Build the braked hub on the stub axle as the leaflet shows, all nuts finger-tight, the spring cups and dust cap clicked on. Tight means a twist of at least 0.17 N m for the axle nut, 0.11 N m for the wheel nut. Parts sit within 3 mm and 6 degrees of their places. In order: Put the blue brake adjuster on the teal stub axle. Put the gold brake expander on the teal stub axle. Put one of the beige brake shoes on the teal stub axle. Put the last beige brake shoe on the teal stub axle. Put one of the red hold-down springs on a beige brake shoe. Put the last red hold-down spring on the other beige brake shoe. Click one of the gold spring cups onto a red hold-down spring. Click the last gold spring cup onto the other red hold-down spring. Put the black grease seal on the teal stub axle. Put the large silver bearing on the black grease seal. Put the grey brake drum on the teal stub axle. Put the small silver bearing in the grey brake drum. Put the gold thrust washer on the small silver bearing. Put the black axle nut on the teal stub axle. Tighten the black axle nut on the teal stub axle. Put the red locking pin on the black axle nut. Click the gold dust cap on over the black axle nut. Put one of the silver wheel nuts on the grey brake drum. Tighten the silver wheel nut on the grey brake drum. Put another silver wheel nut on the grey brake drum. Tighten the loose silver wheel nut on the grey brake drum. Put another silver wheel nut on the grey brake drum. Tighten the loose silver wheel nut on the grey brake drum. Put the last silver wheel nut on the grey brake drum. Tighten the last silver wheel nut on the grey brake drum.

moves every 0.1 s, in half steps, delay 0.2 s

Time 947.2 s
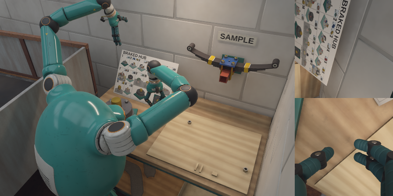C537 R510716520500600500595500532030t500476646i512523646m488523646e540652452 L465639596529587540526453584126t500586638i512415640m488414639e379608551

R600534480
R600534480500502500500
R600534478
R598534479
R591532480
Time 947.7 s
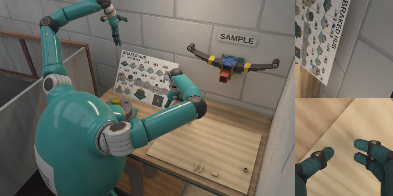C537 R538725514499600500595501530030t500476646i512523646m488523646e548658440 L465639596529587540526453584126t500586638i512415640m488414639e379608551

R570524486
R548516491501502498500
R522508495
R508502497
hold
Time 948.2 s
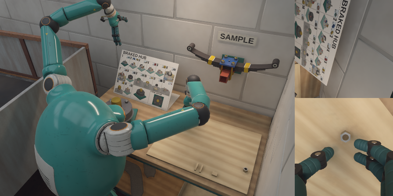C537 R557732510500600500596500530030t500476646i512523646m488523646e550662435 L465639596529587540526453584126t500586638i512415640m488414639e379608551

hold
R495516506
R491530511
R491538509
R494536508
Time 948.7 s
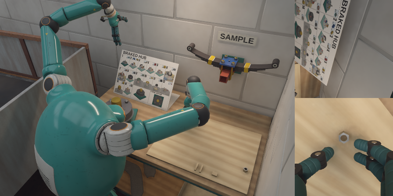C537 R557734510500600501596500530030t500476646i512523646m488523646e550663436 L465639596529587540526453584126t500586638i512415640m488414639e379608551

R498534504
R499528502500500500500
R500516500
R500506500
hold
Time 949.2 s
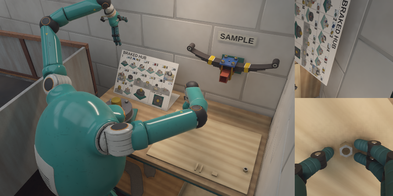C537 R556743512500600500596500530030t500476646i512523646m488523646e549668438 L465639596529587540526453584126t500586638i512415640m488414639e379608551

hold
Rt500505500i500496500m500496500
hold
Rt500505500i500496500m500496500
Rt500505500i500496500m500496500
Rt500505500i500496500m500496500
Rt500505500i500496500m500496500
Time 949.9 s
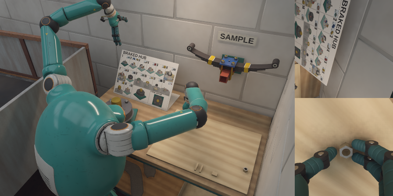C537 R556743512500600500596500530021t500481646i512519646m488519646e549669438 L465639596529587540526453584126t500586638i512415640m488414639e379608551

Rt500505500i500496500m500496500
Rt500501500i500495500m500495500
Rt500503498i500498499m500498499
Rt500508496i500495498m500495498
Rt500514494i500492497m500493497
Ri500492497m500491497
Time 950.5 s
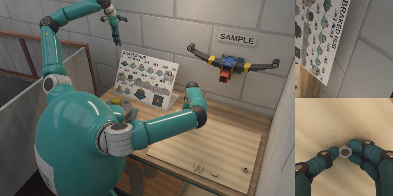C537 R556743511500600500596500530012t500485646i512515647m488515647e549669438 L465639596529587540526453584126t500586638i512415640m488414639e379608551

Ri500491497
hold
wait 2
R498488499
R496476500
R486464502
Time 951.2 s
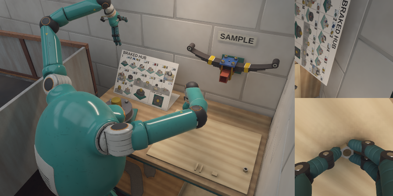C537 R556743512500600500596500530009t500489644i512515646m488514646e549669438 L465639596529587540526453584126t500586638i512415640m488414639e379608551

R473462505
R472466507
R478476505
R488488501
hold
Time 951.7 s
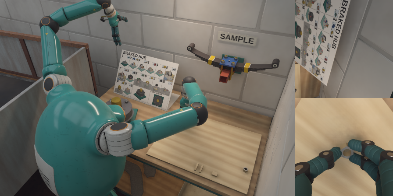C537 R551735512500600501596500530009t500489644i512515646m488514646e549664438 L465639596529587540526453584126t500586638i512415640m488414639e379608551

R500500500
hold
R497498501
R482494505500498500500
R463488509
R437478513500498500500
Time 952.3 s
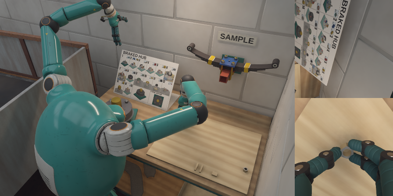C537 R550733513500600500596500530009t500489644i512515646m488514646e549663438 L465639596529587540526453584126t500586638i512415640m488414639e379608551

R415470518
R405468520498496499500e482474534
R402468521
R400466522500498500500
R401464523501498503500
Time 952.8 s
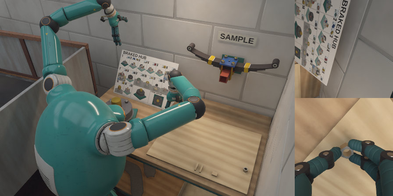C537 R532727517500600500595500532009t500489644i512515646m488514646e546659443 L465639596529587540526453584126t500586638i512415640m488414639e379608551

R400466520499496502500
R402466521500496500500
R401466523
R400466522500498500500
R400466522500496500500
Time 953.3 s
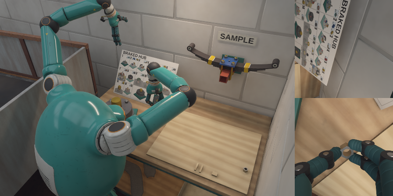C537 R504718523500600500594500535009t500489644i512515646m488514646e538654455 L465639596529587540526453584126t500586638i512415640m488414639e379608551

R400464522
R402466521499498502500
R402468521501496503500
R400470522502496501500
R402476521
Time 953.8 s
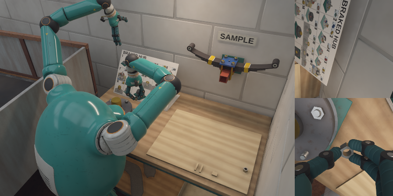C537 R477708528500600500593500537009t500489644i512515646m488514646e523648469 L465639596529587540526453584126t500586638i512415640m488414639e379608551

R402488521
R405500520
R419516518
R438530515
R465538508
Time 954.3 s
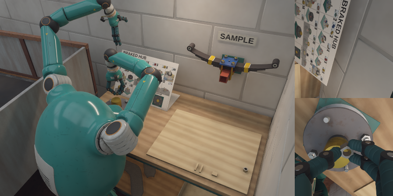C537 R450704534500600500592500538009t500489644i512515646m488514646e502645480 L465639596529587540526453584126t500586638i512415640m488414639e379608551

R488538503
R500524500
hold
hold
hold
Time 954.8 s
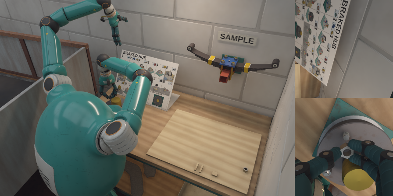C537 R442712536500600500592500538009t500489644i512515646m488514646e495650483 L465639596529587540526453584126t500586638i512415640m488414639e379608551

R494506508501500494500
R491512516504500486500
R491516516504498486500
R495520511502500492500
R497522505502500496500
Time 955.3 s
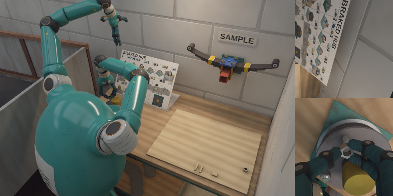C537 R440714538506600502592494539009t500489644i512515646m488514646e491649484 L465639596529587540526453584126t500586638i512415640m488414639e379608551

R501520503
R500520500
R498520499
R498512499
R499504502
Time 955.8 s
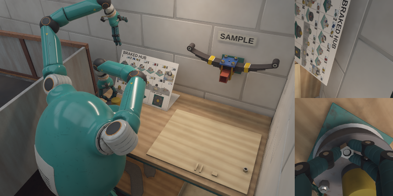C537 R440719539508600503592491539009t500489644i512515646m488514646e488652485 L465639596529587540526453584126t500586638i512415640m488414639e379608551

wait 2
Rt500508497i500493498m500493498
Rt500503499i500498499m500498499
Rt500499500i500501500m500501500
Rt500498500i500502500m500502500
Rt500497500i500503500m500503500
Rt500496500i500504500m500504500
Rt500486500i500513500m500513500
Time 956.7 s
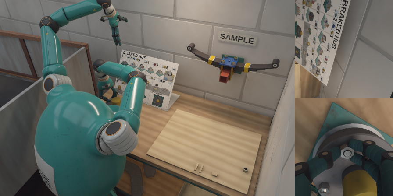C537 R440720539509600503592491539012t500487645i512516646m488516646e488653485 L465639596529587540526453584126t500586638i512415640m488414639e379608551

Rt500478501i500521500m500523500
Rt500473501i500525500m500529499
Rt500471500i500526500m500527499
Rt500464499i500527500m500525500
Rm500517500
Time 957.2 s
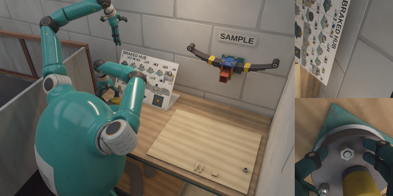C537 R440720540508600503592491539060t500463646i512540647m488542647e488653485 L465639596529587540526452584126t500586638i512415640m488414639e379608551

Rt500487499
Rt500498500
Rt500502501
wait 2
L500500500
hold
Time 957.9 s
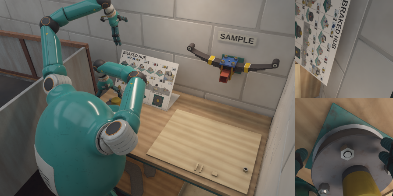C537 R440720539508600503592491539110t500436646i512562647m488562646e488653485 L465639596529587540526453584126t500586638i512415640m488414639e379608551

R502500501
R506500501
R510500502499500502500
R514500504498500504500
R518500504497500505500
R520500505497500505500
R520500505498500504500
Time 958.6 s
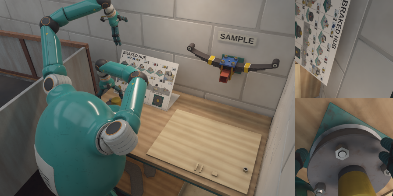C537 R442720540507600502592493539110t500436646i512562647m488562646e489653484 L465639596529587540526453584126t500586638i512415640m488414639e379608551

R520500505498500504500
R520500505498500504500
R520500505499500506500
R518500504
R515500505498500504500
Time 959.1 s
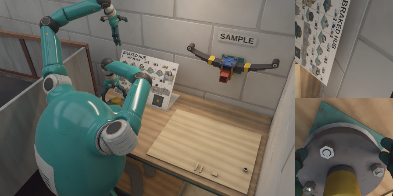C537 R448720541503600501592497539110t500436646i512562647m488562646e494654484 L465639596529587540526453584126t500586638i512415640m488414639e379608551

R510500502
hold
hold
hold
R504502495
R510502492
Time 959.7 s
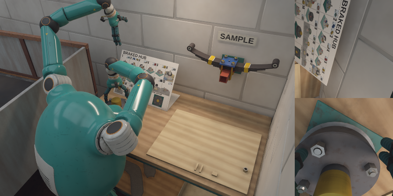C537 R451720542500600500592500539110t500436646i512562647m488562646e497655483 L465639596529587540526453584126t500586638i512415640m488414639e379608551

R528502497
R537500506
R520500509
R494500513
R484498521
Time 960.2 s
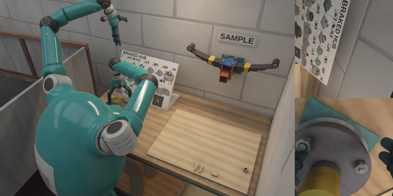C537 R456721542500600500592500539110t500435646i512562647m488562646e501655482 L465639596529587540526453584126t500586638i512415640m488414639e379608551

R482498529t500502500
R491500533t500504500
R498500528t500506501
R489500504t500506501
R479500479t500506501
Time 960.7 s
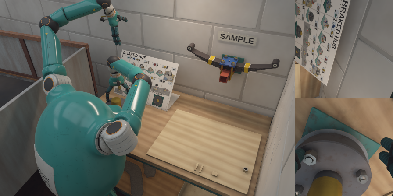C537 R453721547500600500592500539113t500433645i512562647m488562646e493656484 L465639596529587540526453584126t500586638i512415640m488414639e379608551

R490500465t500503501
R510500463t500499500
R532500479
R538500500
R517500510t500499500
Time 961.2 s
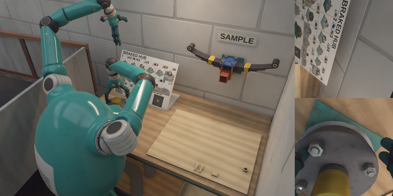C537 R452720541500600500592500539108t500437646i512562647m488562646e497655483 L465639596529587540526453584126t500586638i512415640m488414639e379608551

R494500513
R485498522
R484498530
R491500533t500504501
R498500528t500506501
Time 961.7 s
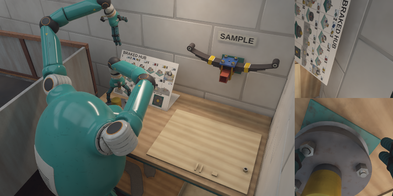C537 R454720544500600500592500540113t500432645i512562647m488562646e498655483 L465639596529587540526452584126t500586638i512415640m488414639e379608551

R489500506
R478498481t500506501
R487500466
R510500463t500499500
R532500479
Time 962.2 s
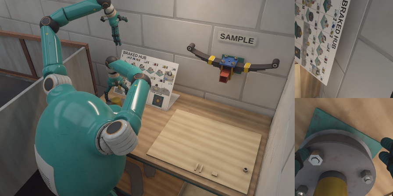C537 R450720545500600500592500539107t500438646i512562647m488562646e492656484 L465639596529587540526453584126t500586638i512415640m488414639e379608551

R540500499t500498500
R520500509
R494500513
R481500522
R484500530
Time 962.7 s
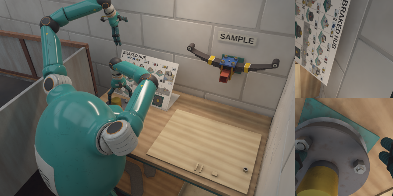C537 R456721542500600500592500539111t500434645i512562647m488562646e501655482 L465639596529587540526453584126t500586638i512415640m488414639e379608551

R494498532t500503501
R498498528t500505501
R487500505t500506501
R476500480t500506501
R487500466
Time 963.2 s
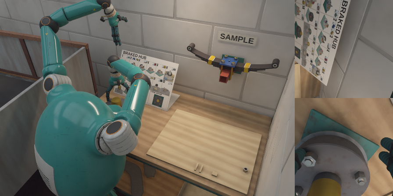C537 R453720548500600500592500539112t500433645i512562647m488562646e492656484 L465639596529587540526453584126t500586638i512415640m488414639e379608551

R510500463t500499500
R533500480
R540500499
R518500508
R494500513
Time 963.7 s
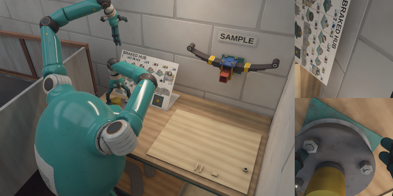C537 R455720541500600500592500539109t500436646i512562647m488562646e499655482 L465639596529587540526453584126t500586638i512415640m488414639e379608551

R484498521
R484500530
R492500532t500504501
R498500528
R489500506t500506501
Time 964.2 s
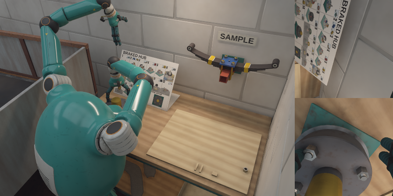C537 R453721546500600500592500540113t500432645i512562647m488562646e495655483 L465639596529587540526452584126t500586638i512415640m488414639e379608551

R476500480t500506501
R487500466
R510500463t500499500
R532500479
R540500499
